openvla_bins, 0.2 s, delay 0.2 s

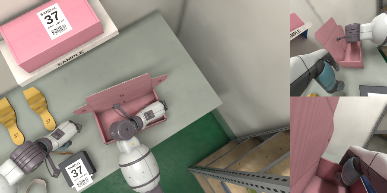R 68 44 1204, 31 -12 94, 86 -38 -33, 0, tips 22 44 151, 25 68 154, 9 56 79. L -295 165 1072, 0 24 97, -54 82 -20, 23, tips 21 -28 153, 22 -88 155, 9 -54 93. Base. Camera 1245, 0 -24 -97

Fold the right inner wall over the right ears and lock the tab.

128 129 133 128 128 128 0 127 121 132 127 134 132 128 129 127 128 128 128 128 128 128 49 128 128 128 128 128 128 128 128 128 128 128 128
